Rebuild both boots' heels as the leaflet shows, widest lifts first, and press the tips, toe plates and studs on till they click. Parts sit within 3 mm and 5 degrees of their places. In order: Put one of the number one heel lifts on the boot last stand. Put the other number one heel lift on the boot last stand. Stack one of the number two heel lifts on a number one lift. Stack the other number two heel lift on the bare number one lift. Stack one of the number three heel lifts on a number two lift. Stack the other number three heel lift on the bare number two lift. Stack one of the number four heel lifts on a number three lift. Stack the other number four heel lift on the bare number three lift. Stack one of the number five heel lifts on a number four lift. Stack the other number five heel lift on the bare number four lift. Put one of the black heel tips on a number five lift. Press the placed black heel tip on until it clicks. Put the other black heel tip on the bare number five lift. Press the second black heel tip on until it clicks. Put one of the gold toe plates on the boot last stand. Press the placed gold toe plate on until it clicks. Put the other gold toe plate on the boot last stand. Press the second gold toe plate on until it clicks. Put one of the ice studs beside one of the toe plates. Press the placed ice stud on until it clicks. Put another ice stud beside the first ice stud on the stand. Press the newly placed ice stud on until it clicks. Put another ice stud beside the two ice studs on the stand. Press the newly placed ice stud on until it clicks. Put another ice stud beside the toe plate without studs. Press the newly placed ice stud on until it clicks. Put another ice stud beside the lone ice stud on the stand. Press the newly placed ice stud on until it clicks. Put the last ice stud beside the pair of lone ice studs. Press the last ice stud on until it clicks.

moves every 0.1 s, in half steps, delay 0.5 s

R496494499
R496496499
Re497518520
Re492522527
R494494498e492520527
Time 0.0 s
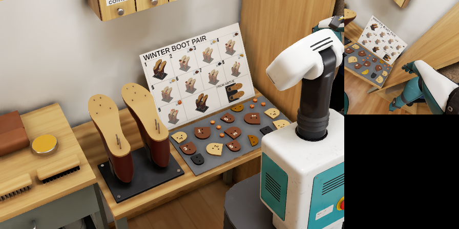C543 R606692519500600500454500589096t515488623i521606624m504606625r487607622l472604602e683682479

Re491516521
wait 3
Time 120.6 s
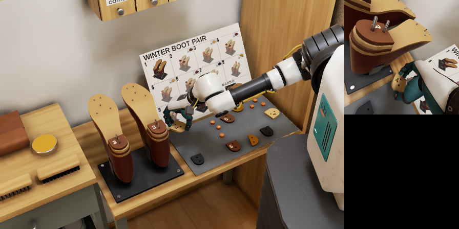C543 R496762521500600500414500551047t516516624i524578626m506578625r490542560l478540555e595692509

R444424435498524499500
R439448439500518497500
R438474446500514497500
R455500464
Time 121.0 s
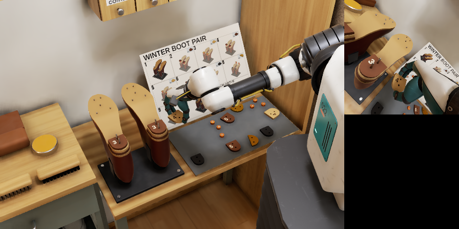C543 R495743512499600501436499577047t516516624i524578626m506578625r490542560l478540555e591694508

R478516483
R495520496500500500500
R501510498
hold
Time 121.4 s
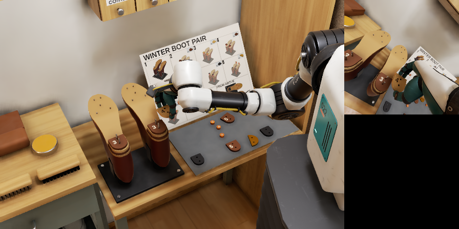C543 R485727499499600500453500588047t516516624i524578626m506578625r490542560l478540555e566716478

R501498496
hold
R500498497
hold
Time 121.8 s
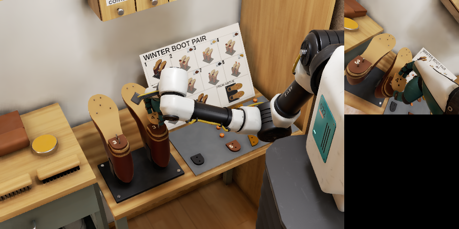C543 R480729496500600500454500589047t516516624i524578626m506578625r490542560l478540555e563717472

hold
R501500498
R501504498
R500504497
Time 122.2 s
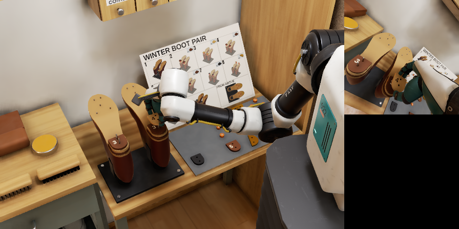C543 R480730496500600500454500589047t516516624i524578626m506578625r490542560l478540555e564717472

R500504497500498500500
R500504497
R501508498
R501512498
R501518498
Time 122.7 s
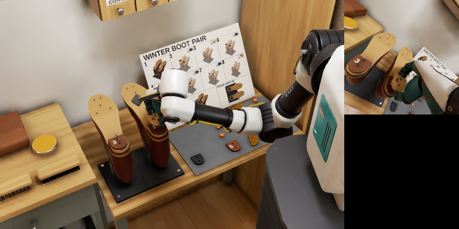C543 R480731496500600500454500589047t516516624i524578626m506578625r490542560l478540555e564717472

R500520497
R500518497
R501510498
R501502498
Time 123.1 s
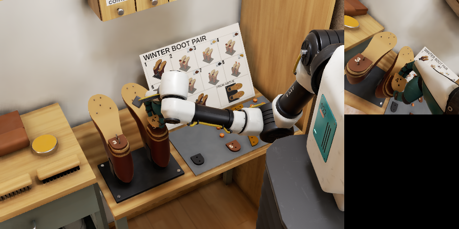C543 R480732496500600500454500589047t516516624i524578626m506578625r490542560l478540555e565718472

hold
hold
Rt500502500i500499500m500498500
Rt500499500i500499500m500499500
